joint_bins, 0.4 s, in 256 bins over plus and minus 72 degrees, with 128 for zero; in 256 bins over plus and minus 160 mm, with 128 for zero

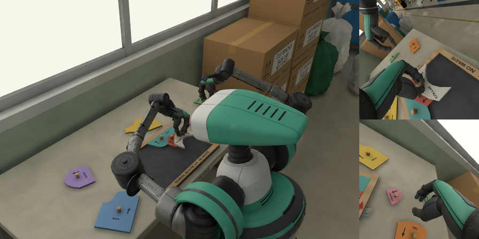R joints 125 94 -84 118 -105 85 -138, 482 -432 127, 0 0 -100, 94 -35 0, 23, tips 15 28 125, 23 65 125, 6 66 126, -10 40 66, -22 39 59. L joints 105 -1 -74 74 101 -72 -27, 465 -207 72, 0 1 -100, 18 98 1, 6, tips 14 -34 125, 23 -54 125, 6 -57 125, -10 -43 57, -22 -42 52. Torso joints 133. Base. Camera -188 719 891, 48 -68 -55, -81 -59 1

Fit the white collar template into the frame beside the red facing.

128 128 128 128 128 128 128 61 128 128 128 128 128 128 128 128 128 128 128 128 128 128 128 132 123 118 120 139 133 116 0 128 128 128 128 128 128 128 128 128 128 128 128 128 128 128 128 128 128 128
